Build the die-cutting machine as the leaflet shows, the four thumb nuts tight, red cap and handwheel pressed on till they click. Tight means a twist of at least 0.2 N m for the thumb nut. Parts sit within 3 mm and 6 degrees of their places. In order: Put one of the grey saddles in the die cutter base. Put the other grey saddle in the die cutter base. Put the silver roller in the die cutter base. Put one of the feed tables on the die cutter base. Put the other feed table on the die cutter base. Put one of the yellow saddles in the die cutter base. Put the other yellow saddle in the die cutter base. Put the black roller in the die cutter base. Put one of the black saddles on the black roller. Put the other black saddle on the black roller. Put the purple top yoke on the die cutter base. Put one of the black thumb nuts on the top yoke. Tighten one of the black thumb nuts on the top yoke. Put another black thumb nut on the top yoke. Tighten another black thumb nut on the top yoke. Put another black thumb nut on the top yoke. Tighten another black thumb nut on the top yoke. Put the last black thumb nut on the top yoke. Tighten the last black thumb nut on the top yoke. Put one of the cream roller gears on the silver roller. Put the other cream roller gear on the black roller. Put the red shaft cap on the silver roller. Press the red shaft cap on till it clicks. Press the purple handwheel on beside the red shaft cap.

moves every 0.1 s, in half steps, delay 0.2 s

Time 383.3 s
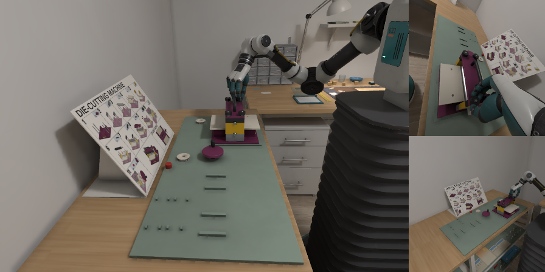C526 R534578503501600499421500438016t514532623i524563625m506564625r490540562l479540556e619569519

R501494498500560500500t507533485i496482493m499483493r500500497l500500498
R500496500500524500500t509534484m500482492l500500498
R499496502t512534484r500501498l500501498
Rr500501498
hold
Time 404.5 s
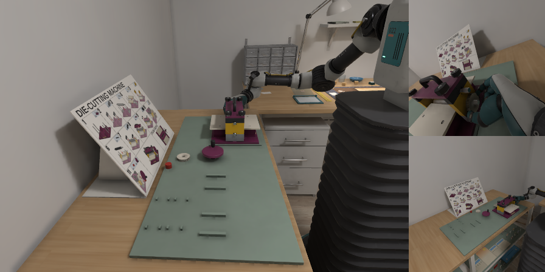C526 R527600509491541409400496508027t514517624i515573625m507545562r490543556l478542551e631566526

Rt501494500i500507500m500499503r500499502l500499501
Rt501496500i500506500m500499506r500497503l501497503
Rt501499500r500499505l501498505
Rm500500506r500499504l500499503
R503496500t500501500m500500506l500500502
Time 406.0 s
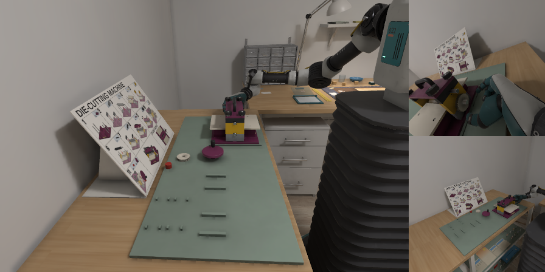C526 R528599519491542410400496508035t515512624i515581625m507544574r490541566l478539559e628563529

R494448495519504495500
R488434493526504493500
R482428491529506493500
R478424490532506492500
R476426488533506491500
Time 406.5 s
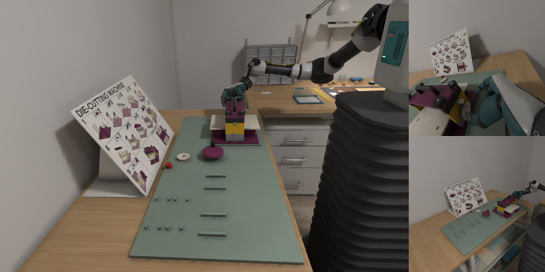C526 R525587518490558419401499511035t515512624i515581625m507544574r490541566l479539559e632558533

R475424490533506491500
R473428489533508491500
R478440490530506491500
R482458491528506491500
R488476493523504493500
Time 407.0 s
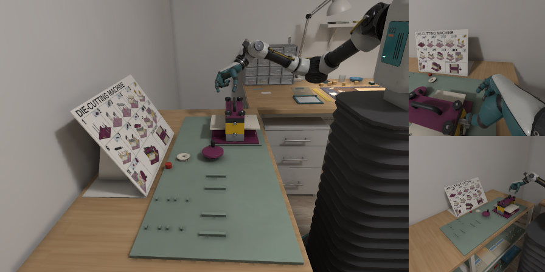C526 R519570517492580440402503517035t515512624i515581625m507544574r490541566l479539559e622559530

R494492495517502495500
R500500497
R501500498503500500500
hold
hold
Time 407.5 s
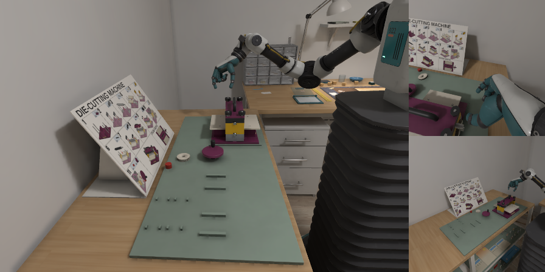C526 R517568517494587451402504520035t515512624i515581625m507544574r490541566l479539559e616562525

hold
B501505509
B502514525
B503523542
B504530555
B504534564
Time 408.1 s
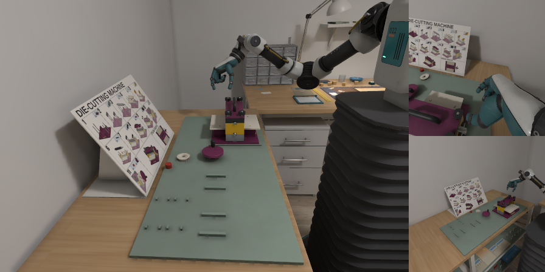C526 R512568508496587450401504515035t515512624i515581625m507544574r490541566l479539559e607562517

B504535567
B504533563
B504529555
B503522542
B502513524
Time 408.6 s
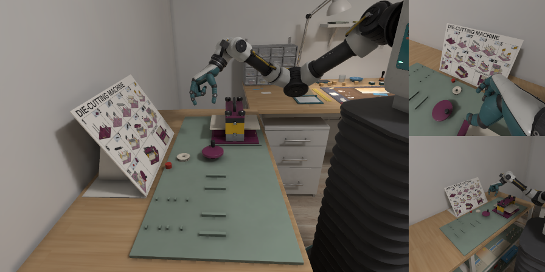C526 R493568456507587451400504492035t515512624i515581625m507544574r490541566l479539559e585561489

hold
hold
hold
hold
hold
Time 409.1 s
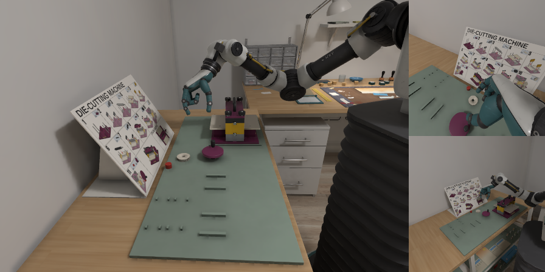C526 R491568443510587452401504486035t515512624i515581625m507544574r490541566l479539559e581561483

R499500492504500501500t500498500i500502500
R497506495510502500500
R491514492517504501500
R487518487526506503500
R483524483532506502500
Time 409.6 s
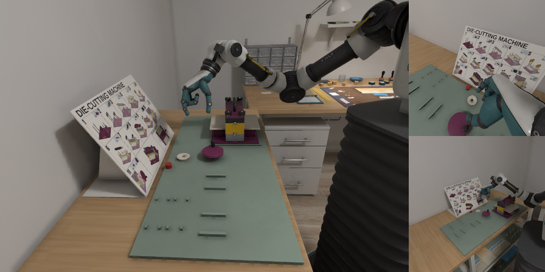C526 R490569442509589456401504488037t515511624i515582625m507544574r490541566l479539559e579564478

R481528479536506500500
R481530479537506502500
R479530481539508503500
R479530481539508503500
R479530481537506502500
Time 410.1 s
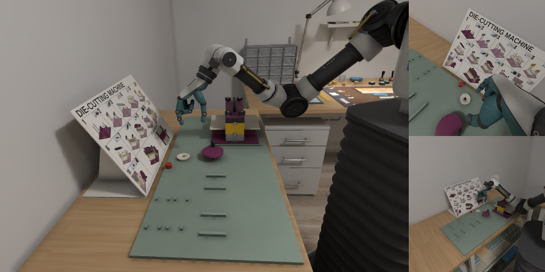C526 R484578439506598483400505495037t515511624i515582625m507544574r490541566l479539559e573570452

R479532481539506503500
R479534481539508503500
R482536481539508503500
R484536485537506504500
R490538487536506503500
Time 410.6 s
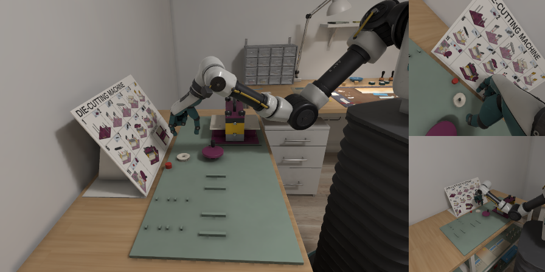C526 R478587436504599516400504503037t515511624i515582625m507544574r490541566l479539559e572570431

R493538489530504504500
R498530493522502502500
R501520496514502501500
hold
hold
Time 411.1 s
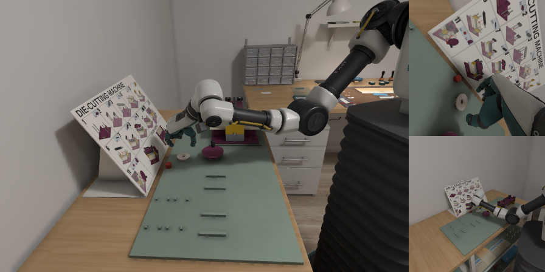C526 R475596434504591541400501507037t515511624i515582625m507544574r490541566l479539559e574570422

hold
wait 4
R503504500
R503512500
R506526499500498500500
R506532499
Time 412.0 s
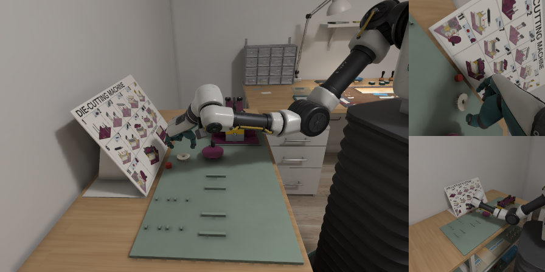C526 R475598434503591542400500508037t515511624i515582625m507544574r490541566l479539559e575571422

R504532498
R501526498
R501516498
R503506500
R503500500
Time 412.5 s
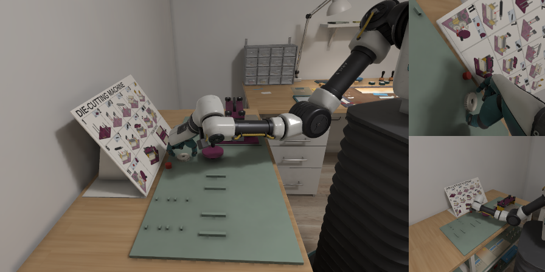C526 R476607434503591542400500507037t515511624i515582625m507544574r490541566l479539559e576572423

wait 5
Rt501500500
hold
hold
Rt500505500i500495500
hold
Ri500495500
Rt501504500i501495500
Rt501504500i501495500
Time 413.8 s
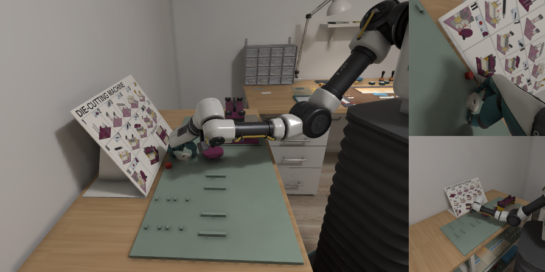C526 R476607434503591542400500507032t514514624i514579625m507544574r490541566l479539559e576572423

Rt501504500i501495500
Rt501504500i500495500
Rt501504500i500495500
hold
Rt502515497i502486497m500500498r500500498l500500498
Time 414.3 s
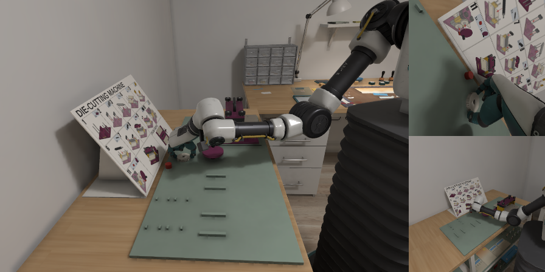C526 R476607434503591542400500507027t514517624i515575626m507544574r490541566l479539559e576572423

Rt503526494i504476493m500500497r500500497l501500497
Rt503529492i504473491m500500497
R504494498500498500500t503529492i504472491m500500497r500500497l501501497
R504486498m500500497r500500497
R505470504494500501500t502526493i503476493m500500497l500500498
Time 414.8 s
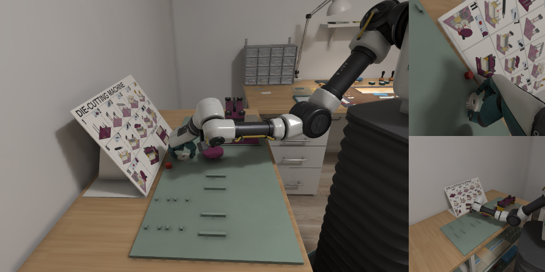C526 R476607434503591542400500506024t515519624i516573625m507544570r490541562l479539556e577572423

R508452512488500498500t501517497i501484497m500500497r500500497l500500498
R514438521481498498500t501513498i500487498m500500497l500500498
R518432525474496497500t501514497i501485497m500500497r500501497l500501498
R520432529471494497500m500500497l500501498
R520438529471494497500t501517497i502482496m500501498
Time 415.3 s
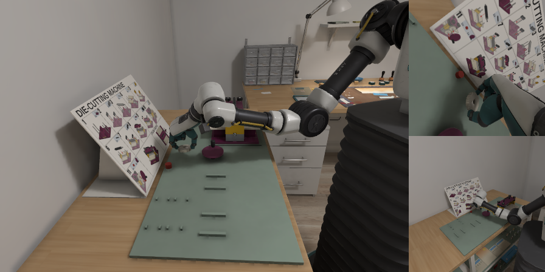C526 R478595438503595530400502505024t515519624i515574625m507544565r490541558l479540553e576573429

R515450523477496497500t501520496i502479495r499501499l500501499
R512464514486498499500t502523495i503476494m500501499
R506478505493498499500t501521495i503479494
R504490501496500499500t501513498i502487498r500501499
hold
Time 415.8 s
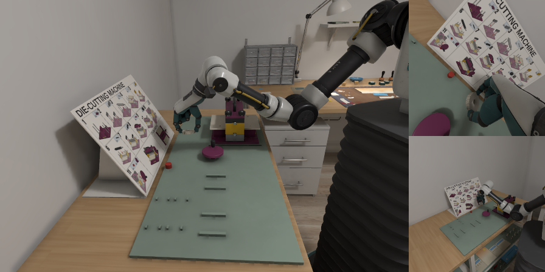C526 R481585442504599513400504500024t515519624i515573625m507545563r490542556l478541551e574572440

hold
Ri502486497 B500500499
B502500491
B505499476
R501496498 B508498459
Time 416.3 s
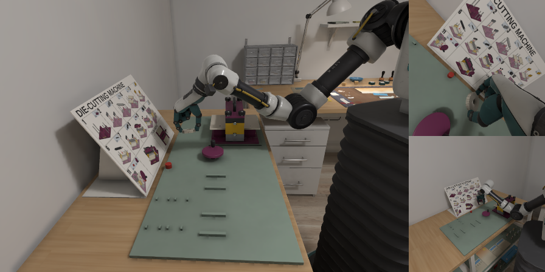C526 R482585444504599512400504502025t515519624i515573626m507545563r490543556l478541551e574572441

B511497445
B513497437
B513497433
B512497435
B511497443
